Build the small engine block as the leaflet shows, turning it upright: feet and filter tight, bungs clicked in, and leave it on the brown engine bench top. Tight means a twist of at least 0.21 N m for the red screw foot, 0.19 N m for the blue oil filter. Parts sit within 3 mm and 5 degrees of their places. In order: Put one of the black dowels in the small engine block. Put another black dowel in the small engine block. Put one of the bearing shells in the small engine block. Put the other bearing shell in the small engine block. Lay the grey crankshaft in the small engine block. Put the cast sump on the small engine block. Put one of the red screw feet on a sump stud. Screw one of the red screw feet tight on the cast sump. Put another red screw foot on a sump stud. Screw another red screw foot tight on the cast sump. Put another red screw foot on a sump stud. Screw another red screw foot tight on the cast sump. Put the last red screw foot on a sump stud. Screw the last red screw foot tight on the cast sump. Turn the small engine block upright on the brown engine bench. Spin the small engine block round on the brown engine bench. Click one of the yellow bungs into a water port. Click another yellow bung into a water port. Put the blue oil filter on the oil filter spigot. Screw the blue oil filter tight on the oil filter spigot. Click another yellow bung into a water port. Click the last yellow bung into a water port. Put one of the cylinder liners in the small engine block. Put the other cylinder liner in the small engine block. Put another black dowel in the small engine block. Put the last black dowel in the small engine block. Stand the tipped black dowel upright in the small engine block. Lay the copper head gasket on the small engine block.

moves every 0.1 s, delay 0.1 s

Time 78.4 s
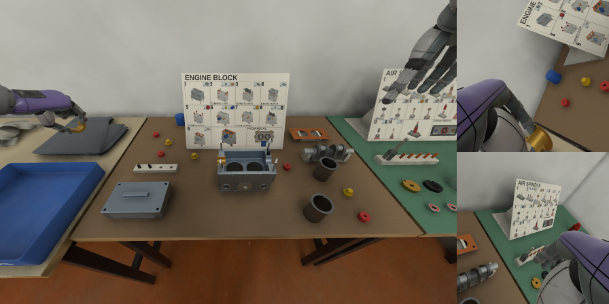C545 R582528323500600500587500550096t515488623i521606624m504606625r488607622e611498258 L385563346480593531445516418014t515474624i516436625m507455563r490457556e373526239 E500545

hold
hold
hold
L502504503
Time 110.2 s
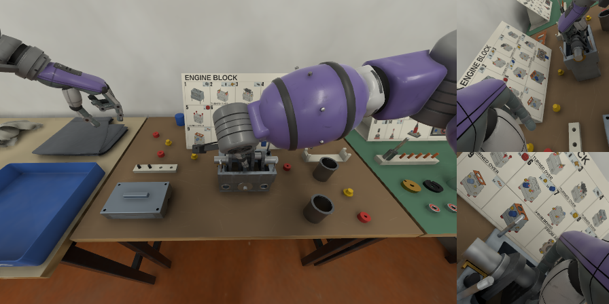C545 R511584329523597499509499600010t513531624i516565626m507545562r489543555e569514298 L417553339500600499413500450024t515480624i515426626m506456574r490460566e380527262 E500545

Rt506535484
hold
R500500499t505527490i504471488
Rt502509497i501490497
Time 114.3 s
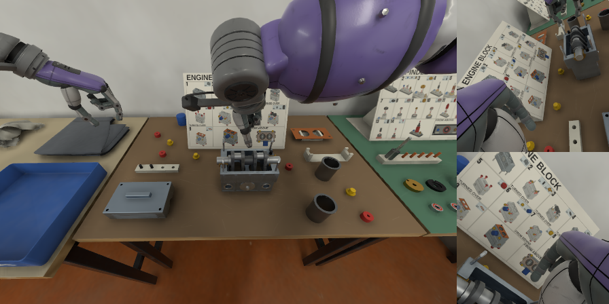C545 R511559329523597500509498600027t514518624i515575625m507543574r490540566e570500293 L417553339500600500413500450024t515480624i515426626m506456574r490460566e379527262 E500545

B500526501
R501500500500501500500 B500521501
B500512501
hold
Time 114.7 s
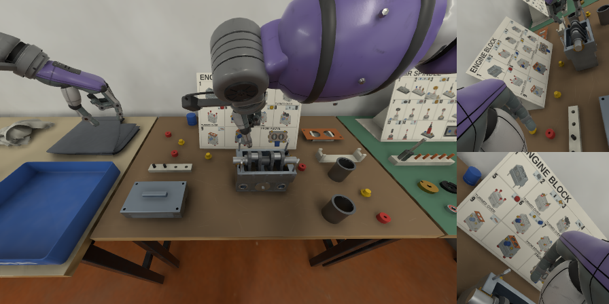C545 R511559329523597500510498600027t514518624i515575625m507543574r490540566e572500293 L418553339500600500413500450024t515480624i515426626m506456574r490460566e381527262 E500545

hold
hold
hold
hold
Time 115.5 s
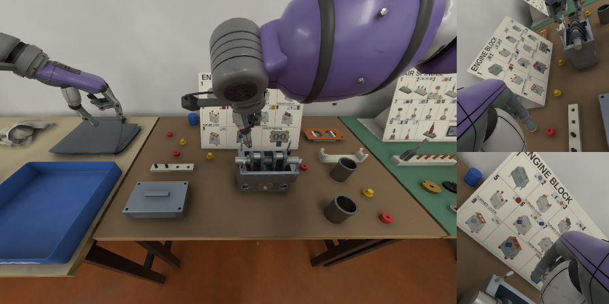C545 R511559329523597499510498599027t514518624i515575625m507543574r490540566e572500293 L417553339500600500413500450024t515480624i515426626m506456574r490460566e380527262 E500545

hold
Lt500505501i499493500m500499504r500500501
Lt499522500i500479498m499492519r500501511
Lt498540494i502461491m497459539r498479540
Lt499547484i506456485m496427533r496435546
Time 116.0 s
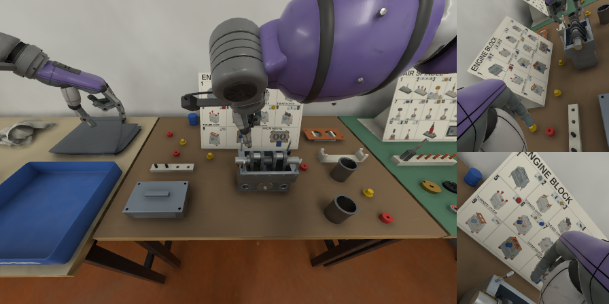C545 R511559329523597499510498599027t514518624i515575625m507543574r490540566e572500293 L417553339500600500413500450044t514492625i515413625m507453586r490461572e381527262 E500545

Lt499535484m497425514r496415527
Lt500519487i504480488m502451496r500433503
Lt502507494m502478493
Lt502503496m502493496r501487493
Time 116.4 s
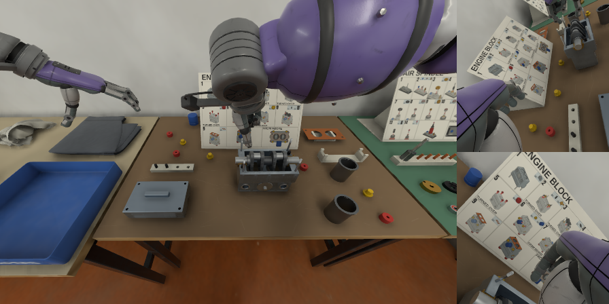C545 R511559329523597499510498599027t514518624i515575625m507543574r490540566e572500293 L417553339500600500413500450096t513535609i521373609m503375611r487378610e381527262 E500545

Lm501497498
Rt500495501i500508500m499501504r500500501
Rt500478501i501525497m498511522r500499511
Rt498462494i504542489m497542539r498521540
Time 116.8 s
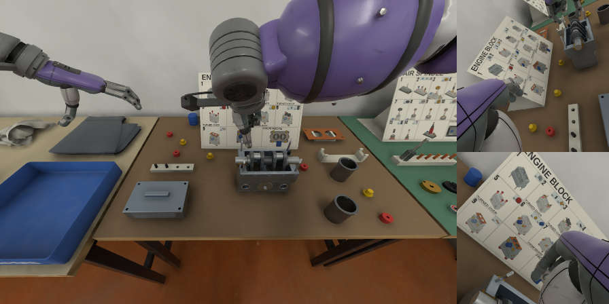C545 R511559329523597499510498599038t514511626i515584625m506544581r490539568e572500293 L417553339500600500413500450096t515536606i521370607m504370608r487370605e381527262 E500545

Rt500456484i505540486m498573532r496565546
Rt500466482i505531485m499572513r497586527
Rt500482487i503516490r500567503
Rt501494494m501522493
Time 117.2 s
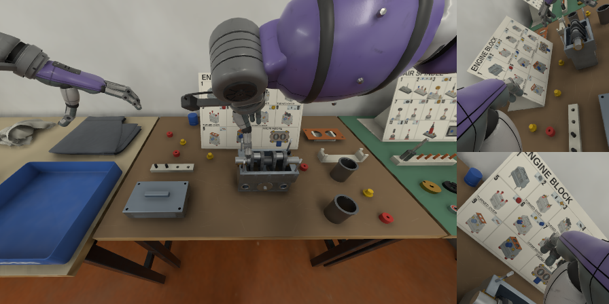C545 R511559329523597499510498600096t514468611i520626610m503617614r486609614e572500293 L417553339500600500413500450096t515536606i521370607m504370608r487370605e381527262 E500545

Rt501498497r501513493
Rt501502501i500497502m500501501r500501501 Lt500498502i500502502m500502502r500502502
R497502499500500501500t500507506i500491507m500492507r500493506 L501503498500498499500t500492507i500508507m500507507r500507507
R494504497500500503500t500511509i500488510m500488510r500488509 L502506496499496498500t500488510i500512510m500511510r500512510
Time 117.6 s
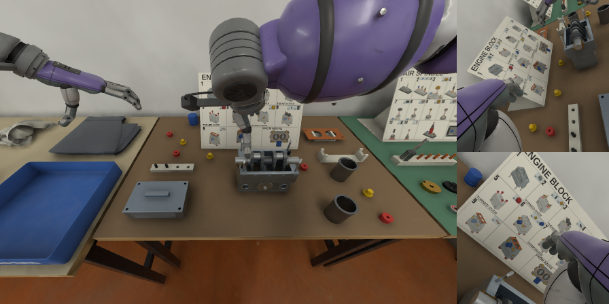C545 R511560329523597499510498599096t515467609i521626610m504627612r488625610e571501294 L418553339500600500414500449096t515534608i521372609m504372610r487372607e380527261 E500545

R487507495500499505500t500510508i500489509m500488509r500492506 L504512492498492497500t500489508i500512509m500512509r500513509
R481510493500499507500t500508506i500495504m500494504r500495503 L506517489497487495500t500492505i500506504m500506504r500507504
R475514491500499510500t500505503i500495503m500496502r500497502 L506521486497485494500t500495503i500505504m500506504r500505503
R471517489501498512500t500502502i500498501 L506522485497484494500t500497502m500503502
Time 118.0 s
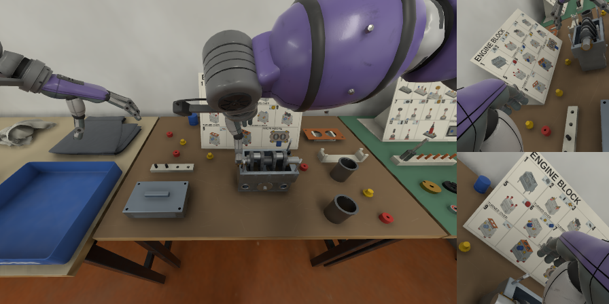C545 R504563327515599500509499600096t515477617i521617618m504616620r488616616e570503295 L420558335506600497422503438096t515523617i521383617m504382619r487383615e378528256 E500545

R469519488501498512500t500502500i500491504m500495502e490512507 L507523485496484494500t500499501i500504502m500503501
R468519488500498512500t500496497i500499501m500499501 L508523484496483493500t500507496i500502501m500501501
R469518488500498512500t500500499 L508523485497484493500t500503498
R469519488500498513500t500509503i500498501m500498501 L508523484496484493500t500495502i500502501m500501500
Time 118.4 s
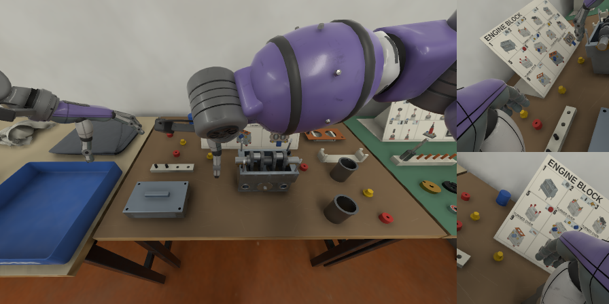C545 R488572321495600500506500600096t515477617i521613620m504614621r488615617e564511299 L424570328517598494442506419096t515525616i521386620m504385621r487385617e374530243 E500545

R470518489501498513500t500500501i500501499m500501499 L507522485496484494500t500483506i500509503m500504500
R469518489501498513500t500502501i500499500m500499500 L507523484496483494500t500499501i500500499m500500499
R469519488500499512500t500497499i500503499m500502499e485520505 L507523484497484494500t500499500i500501500m500501500
R469519488500498512500e484520504 L508523484497484494500t500495501i500503501m500502501
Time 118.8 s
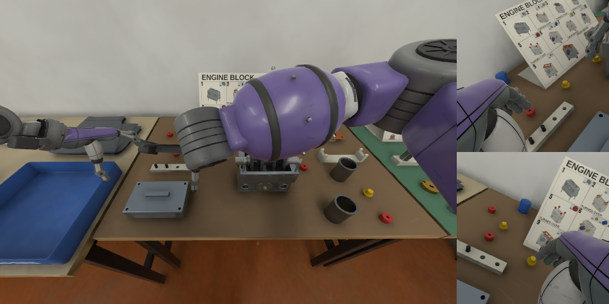C545 R476579317479598501504500600096t515481619i521612620m504613621r488615617e560518301 L427578322527596494461505408096t515516620i521390621m504387621r487385617e372529237 E500545

R469519489500498513500e485524503 L508523485497484493500t500502499i500496498m500498499
R471520489500498513500e487527502 L508523484496483493500i500496499m500498500
R476519491501499510500 L507521485496484494500t500507498
R483520493501499507500 L507520486497485494500
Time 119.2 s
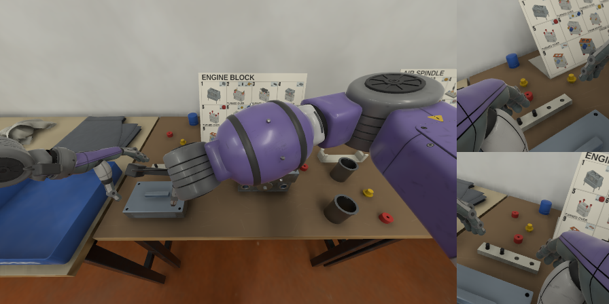C545 R461588312461592500501500600096t515480619i521614620m504614621r488615617e553530303 L431589314538593497488502401096t515519619i521386620m504386621r487385617e371528229 E500545

R492517496 L505515490498489496500
R498513499 L503510493498493497500
R500506501500500501500 L502505496
hold
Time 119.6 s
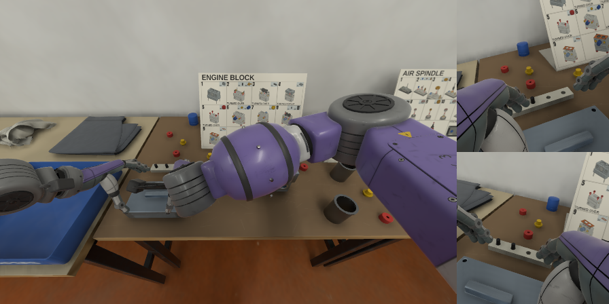C545 R459593311458591500500500600096t515480619i521614620m504614621r488615617e551535302 L433593311542591500499500400096t515520619i521386620m504386621r487385617e371528228 E500545

R500500500
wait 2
R499503499 L499503500
R498508499 L498507500500499500500
R497514498e495505500 L496514499
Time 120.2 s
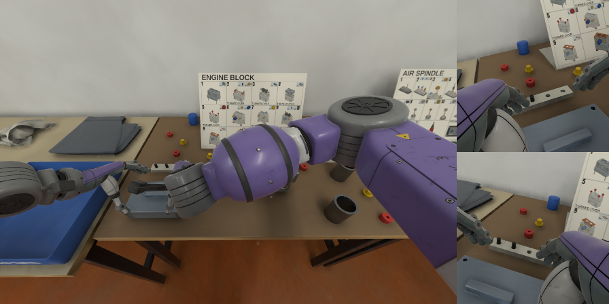C545 R459594311458591500500500600096t515480619i521614620m504614621r488615617e551536302 L432595311542591500499500400096t515520619i521386620m504386621r487385617e371528228 E500545

R496519498 L495519499
R497522499500499499500 L496522499
R498522500 L499521499
R499516500500500500500 L500516500
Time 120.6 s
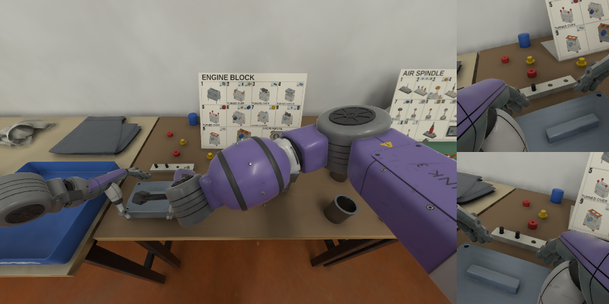C545 R458603310458591500499500600096t515480619i521614620m504614621r488615617e549540302 L431602311542591500500500400096t515520619i521386620m504386621r487385617e371529229 E500545

R500511499 L500510500
L500505500
hold
hold
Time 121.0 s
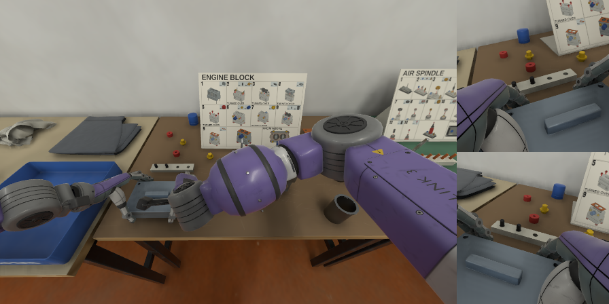C545 R457606310458591500500500600096t515480619i521614620m504614621r488615617e549544301 L431606311542591500500500400096t515520619i521386620m504386621r487385617e372531231 E500545

Rt500502501i500496502m500498501r500498501 Lt500497502i500503502m500502502r500501501
Rt500508505i500491505m500493505r500493504 Lt500492504i500509504m500508504r500507504
Rt500511505i500488505m500489504r500489505 Lt500488505i500512505m500512504r500511505
Rt500511504i500499500m500489503r500489504 Lt500496501i500503501m500501500r500507503
Rt501513503i500489503m500500499r500496501 Lt500483503i500508502m500501499
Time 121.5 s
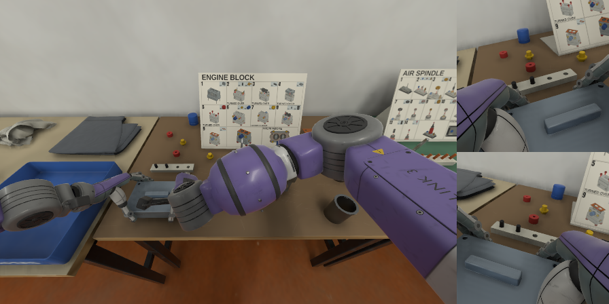C545 R458606311458591500500500600096t514482621i521613621m504608624r488609620e549543301 L431606311542591500500500400096t515517621i521391622m504393624r487391620e372531231 E500545

Rt499508502i500493502m500505498 L500501500t501469505i499516504m500504500
Rt499505501i500492503 Lt501462503i499522505m500509501
hold
R500502498t499505501i499492502 Lt501463503i499525506m500509502r500504501
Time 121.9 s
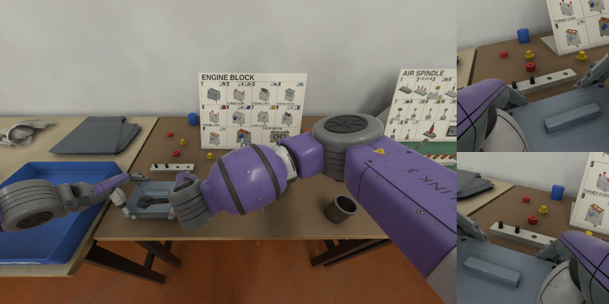C545 R458606311458591501500499600096t516486622i521611622m504610623r488605621e549543301 L431606311542591500500500400096t515509623i521393623m504395624r487394621e372531231 E500545

R500500498t498506501i499491502m500499500 L499498501r500508502
R500496498t498507502i499491503 L499495501
R500490498t498508502i500490503e500491502 L500489501
R500484498e500488502 L500483501
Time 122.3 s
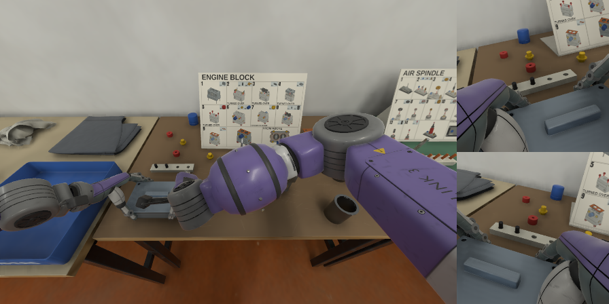C545 R458605311458591500500500600096t515486622i521609623m504609623r488605621e549543301 L431605310542591499500499400096t515511623i521392623m504396625r487396622e372530230 E500545

R500485498t500513503i500492503m500496502r500497501e502488502 L500484500t501470503i499518504m500506500r501504501
R499489500t501514503i500492502 L500488501t501477503i499515504m501504500r501504501
Rt501514503i500493502m500496502r500496501 L500491501t500481503i499513503m501504500r501504501
R500498500t502520505i500487503m500491502 Lt500484503i499513504
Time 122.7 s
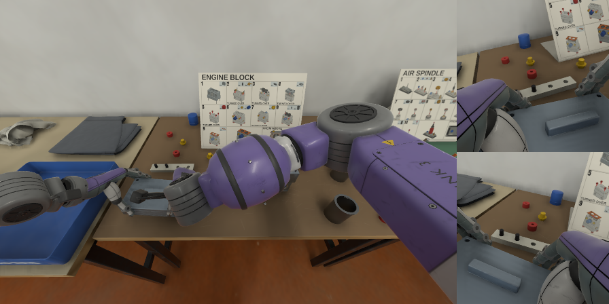C545 R458600310458591500500500600096t513491623i521603625m504607624r487605621e549539302 L431600311542591500500500400096t515509623i521392623m503394625r487394621e371529228 E500545

Rt502521504i499486502m500489501r500495501 Lt500482503i499517504
Rt502523504i499486502m500489501 Lt500480503m501507500r502506502
Rt502521504i499493501r500494501 Lt501479503
R500502500t502518503i499498500m500490501 L500502499t501480503i499514504m501505501
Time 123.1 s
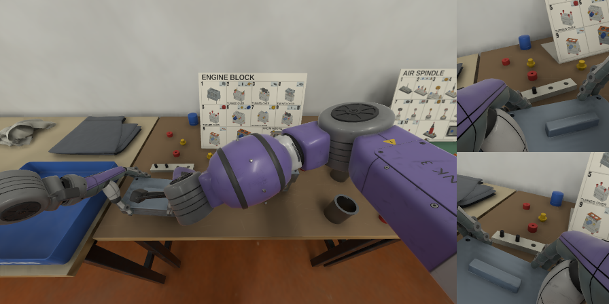C545 R458599310458591500499499600094t514492624i521596626m504605625r487605621e549539302 L431599311542591500500500400096t514510623i521393623m504394624r487394622e371529228 E500545

R500503500t502516503i499499500m500491501 L500505499t501483503i498512503r501505501
R500504500t501515503i499500500r501494501 L500506499t501486503i498511503m501504501
R500504500t501514503m500492501 L501507500t501482503i498516504m501506501
R501504500t501512503i499501500 L501507500t502479503i499517504
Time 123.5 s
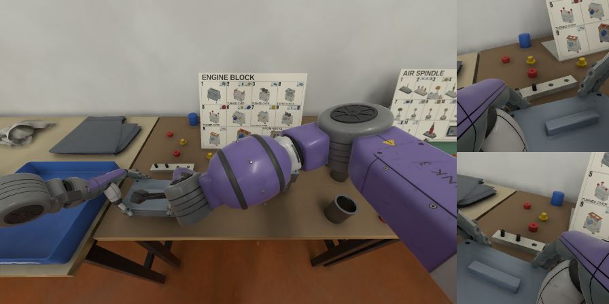C545 R457600310458591500499499600095t514491624i521597626m504605625r488605621e549539302 L431602311542591500500500400096t514511623i520393623m504394625r487394622e372529229 E500545

R501505500t501511503 L501507500i499516504
L501504500t503482503i499514504
Rt501513503i499499500 Lt503484503i499512503m500504500
Rt501514503 Lt503485503i499513504
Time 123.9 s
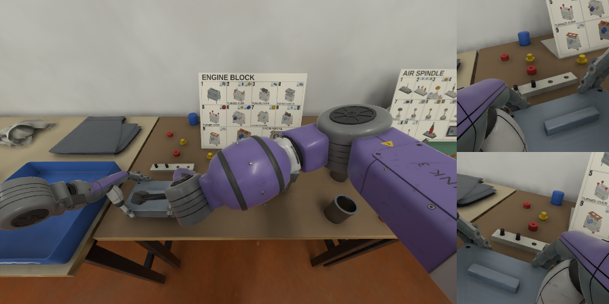C545 R458601311458591501499499600096t515491624i521597626m504605625r488605621e549540302 L431604311543590501500501400096t513510623i520392623m504394624r487394621e372530230 E500545

Rm500492501r499493502 Lt503486503
Rt500510502m500494501r500495501 L501501500t503489502i499510503m500503500r501504501
Rt500504501i500499500m500498500r500498501 Lt501496501i500504501m500501500r500501500
Rt500499500i500501500m500501500r500501500 Lt499500500i500500499m500499500r500499500
Rt500499500i500502500 Lt500501500i500499499m500499500r500499500
Rt500498500m500502500r500502500 Lt500502500i500498499m500498500r500498500
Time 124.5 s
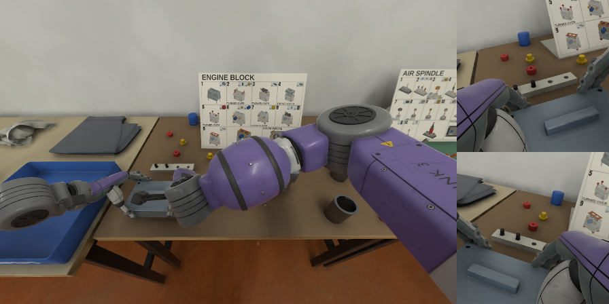C545 R458601311458591501499499600096t515490624i521598626m504606625r488605621e549540302 L431604311543590501500501400096t513511623i521392623m504393624r487393621e372530230 E500545

Rt500498499i499503500m500503499r500503500 Lt501501500i500497499m500497500r500498499
Rt500495498i499508498m500505498r500505498 L500501500t501504499i500495497m500495498r500495497
Rt500490495i499517492m500509494r500509495 Lt502511494i500491494m500492495r501491494
Rt500492496i499517492m500506497r500507496 Lt502510495i500494496m500495497r501493496
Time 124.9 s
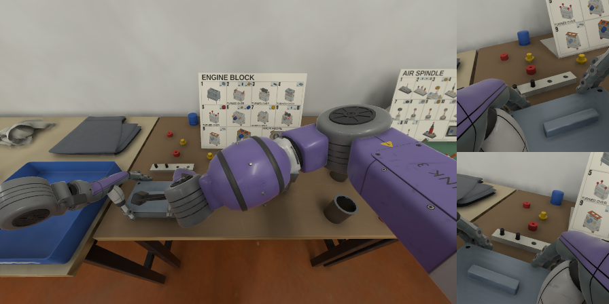C545 R458601310458591501499499600096t515487623i522600626m504609624r488609621e549540302 L431604311542591500500500400096t513514622i521389621m504390624r486390620e371530230 E500545

Ri500513493m500503498 Lt501506497i500498499r501498499
Rt502499499i500503498 Lt502499500i500502502
Ri500498501 Lt501497501i500503502m500501500
Lt500497500
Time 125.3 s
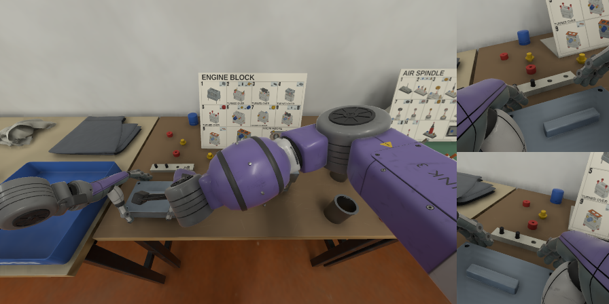C545 R458601310458591500500500600096t515480619i521617618m504615620r488615617e549540302 L431604311542591500500500400096t515523618i521384618m504385621r487385617e371530230 E500545

Rt499500500
hold
hold
R499505500t499503501i500497501m500498501r500497502 L500502501t500500501i501502502m500502502r500503501
R499511500500501500500t499504501i500498501m500499500r500496502 L499505501500501500500t500499501i500502501m500501500r500503502
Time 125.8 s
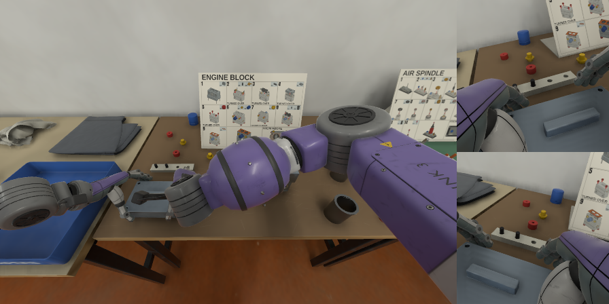C545 R458601310458591500500500600096t516480619i521614620m504615620r488615617e549540302 L431604311542591500500500400096t515520618i521386619m504386621r488385617e371530230 E500545

R499514499500502501500t500511504i500494503m500497501 L499506501t500488504i500508503m500504501
R500512499t500501501i500500501m500500501 L499505501500501500500t500497502i500503501m500502501
R500507500t500507502i500496501m500497501 L500503500t500493502i500506502m500503501
R500503500t500515503i500491502m500494501r500496502 L500501500500501500500t500487503i500509503m500505501r500505502
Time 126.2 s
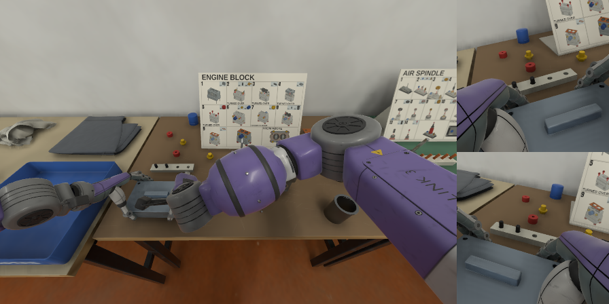C545 R457606310457590501501500600096t515486621i521611621m504613622r488612619e548544301 L431607311542591499499500400096t515515621i521391622m504389622r488388619e372531231 E500545

Rt500509502i500494501m500496500 Lt500483503i500510503
Ri500496501 Lt500488503m500503501r500505502
Rt500511502i500493502m500499500 Lt499488503i500510504m500502501
Rt500524503i499485504m500495501 Lt500475503i499517504m500505501
Rt501531502i499482504m500493501 Lt500467503i499521505m500507501
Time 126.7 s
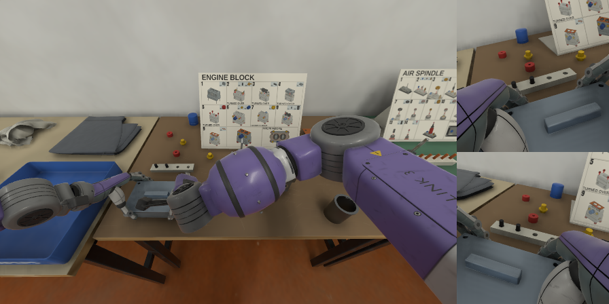C545 R457607310457590500501500600096t515492622i521607622m504607622r488608621e548544301 L430606311542591499498500400096t516510622i521393623m504395624r488394621e372531231 E500545

Rt501532502i499480505m500492502 Lt500465502i499524505m500509501r500502500
Rr500498501 Lt500463502i499525506m500511502r500505500
Rr500494502 Lt500464502i499526506r500507502
Lr500508502
Rr500494502
Rt500529502i499481504m500493501r500495501 Lt500467502i499524506m500509501r500505501
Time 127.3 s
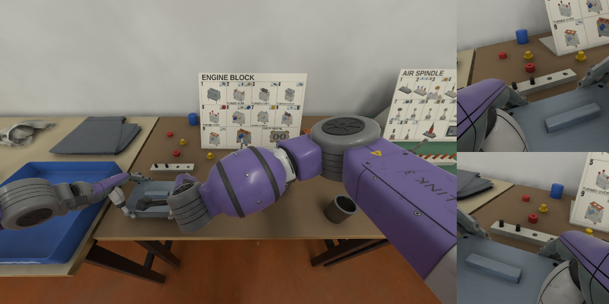C545 R457606310457590501501500600096t516493623i521608622m504607623r488607621e548544301 L430606311542591499498500400096t516510623i521391623m504395625r487395622e372531231 E500545

R500499502t500527502m500494501 L500500501t499477503i499519505m500506501r500504501
R499495502e499494501 L501497501t499482503i499517505m500505501r501504501
R499491502e498491502 L501493501t498486502i499516505r501504501
R500487501 L501489500t498481503i499521506m501507501
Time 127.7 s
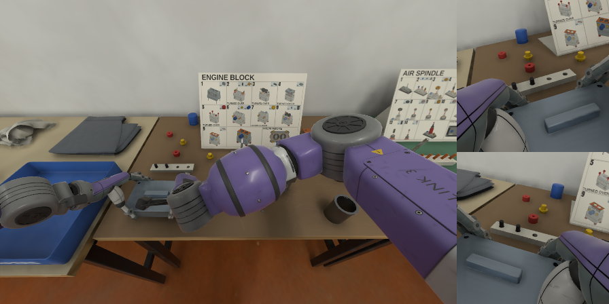C545 R457606310458591500501500600096t515493623i521608621m504608623r487608621e548544301 L431605311542591499498500400096t516511623i521389622m504393625r487394621e372531230 E500545

R500485500t500529501i500479505m501491501r501493502 L500485499t499475503i500524506m501509501r501505501
R500484500 L500485500
R500490500 L500491500
Li499520506r501506502
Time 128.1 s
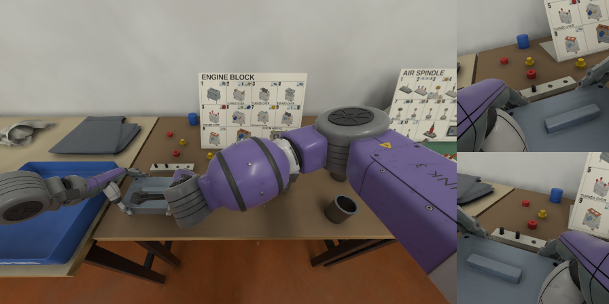C545 R457600310457590500501500600096t515493624i521609621m504609623r487609621e549540302 L430600311542591499498500400096t515510623i521391622m504394625r487394621e371529229 E500545

Ri499477505m500490501r501492502 L500497499t499478503i499519506m500508501
hold
R500498501 Lt499479503i499521506m501506501r501504501
R500497501 L501498499t499481503i499520506r501503501
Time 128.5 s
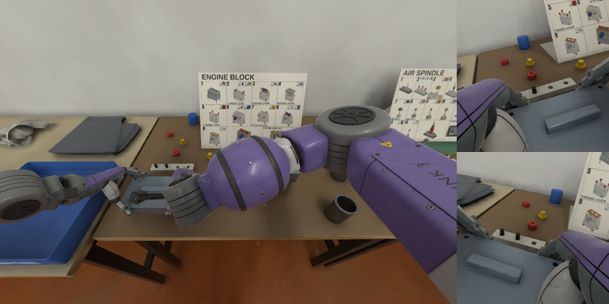C545 R457600310457590500501501600096t515493624i521609621m504609623r487609621e549540302 L430600311542591500498500400096t515511623i521388621m504394625r487394622e371529228 E500545

R500492501 L501493499t499482503m501505500
R500485501 L501485499t499482503i499520506m501504500
R500472501e500481502 L501472499r500502500
R501462501e500474502 L501463499t500483503
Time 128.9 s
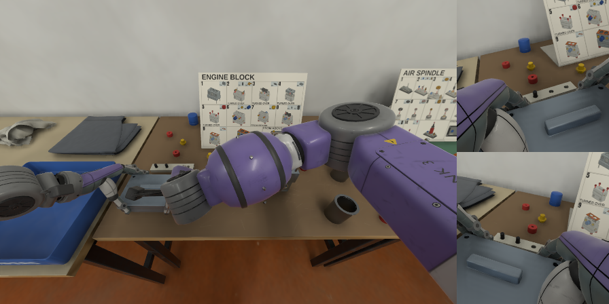C545 R457596310457590500501501600096t515493624i521609621m504608623r487609621e549538302 L430596311542591500499500400096t515512623i521388622m504395625r488395622e371528227 E500545

R501454502e502470502 L502455499i499518506m500503501
R504453502e506471501 L504454500t500484503
R512455504e515471499 L512456502t500485503r501502501
R521460506t499528501i499476505m501490501r502491502 L522461504i500517505r501503501
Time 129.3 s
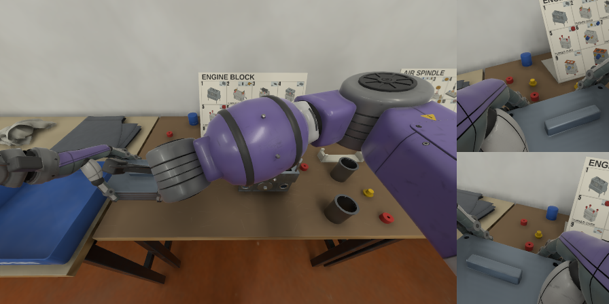C545 R459576310457590500501501600096t515493624i521609621m504608623r487609621e553524302 L433575312542591500499500400096t515512623i520389622m504395625r487394622e372524224 E500545

R532469508 L532470506t500484503
R540477510 L540478508499500500500
R544483511e547489487 L544484509e504510545
R545486512500500499500e548490483 L546487509
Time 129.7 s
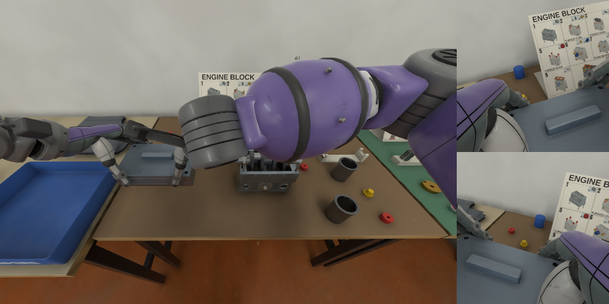C545 R472566313457590500501501600096t515493624i521609621m504608623r488608621e565520300 L445566314542591500499500400096t515513622i520388622m504395625r488395622e372527233 E500545

R545487511e547494480 L545488509
R544488511e545495478 L545489509
R545488511e544495474 L545488509i500519506m500502500r500501500
R545487511500500500500e542498471 L546488509499500500500
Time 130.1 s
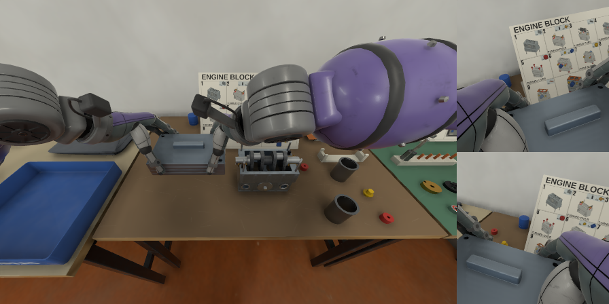C545 R493561318457591499500501600096t515493624i521609622m504608623r488608621e589517289 L466560319542591499499500400096t515513622i520388622m504395625r488395622e379531259 E500545

R545487511e540499469 L546487509
R545488511 L546489509
R546487511 L546488509m501502500r500502501
R545488510 L545489509
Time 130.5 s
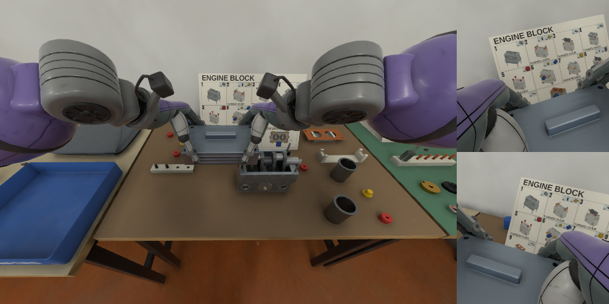C545 R509558322457590498499502600096t515493624i521609622m504608623r488608621e602518279 L483557323542591499500499400096t515513622i520389622m504395625r488395622e389532274 E500545

R545487510 L545488509
R544488511500500500500t500527501i498476505 L545488509e542490532
R545489511e518501470 L546489509499500499500t499485503m500502500r500501500e541488528
R543493510e515502472 L544494509t500485503i500519505m500508500r500502501
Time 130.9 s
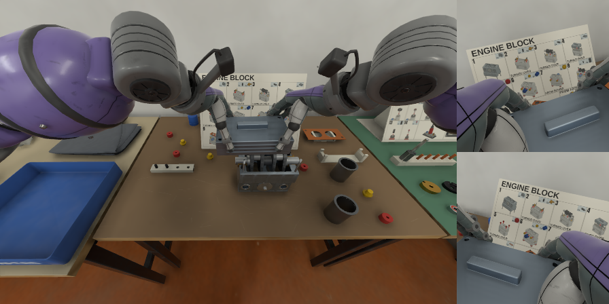C545 R528553326457590497499503600096t515493624i521608622m504608623r488609621e613519265 L501552326542591499500499400096t515511623i520395624m505395625r487395622e406529290 E500545

R534504507e511505478 L534509507t500484504i500512502m500510501r500502501
R523519505t498526501i499477504m501487502r501490503 L522525505t500506499i501491497m499502500r500503499
R514521504t496529502i500491502m501482503r501493502 L511527502
R508516502t496520502i500501501m500485502r502493502 L504519501
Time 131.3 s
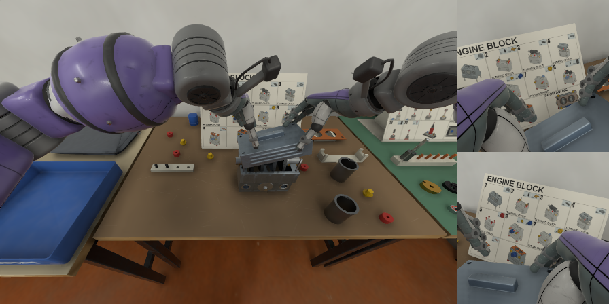C545 R540558329457590498498502600084t516495624i520585627m506604624r487610621e618523255 L514558329542591498500498400083t515502625i521407628m504401625r487399622e420531297 E500545

R503509501t499517503m498491502r500496501 L500510500m500499500
Rt499512502i500508499m497494501r499497501 L500506500t500502500
Rt499509502i500507499 Lt498502500
R502507501497501499500t499507501i500506499m497495501
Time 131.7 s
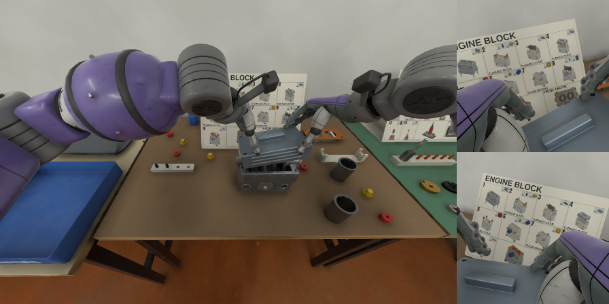C545 R541559329457590500499499600089t516493624i521591627m507603624r488609621e619523254 L514560329543590498500498400088t517505625i521404627m504400625r487399621e420532297 E500545

Rt499506501i500505499m497496501 Lt497502499
Rt499505501m497497501r500498500 Lt497503499
Rt499505501i500503499 Lt496503499
Rt499505501r500499500 L501503500501500501500
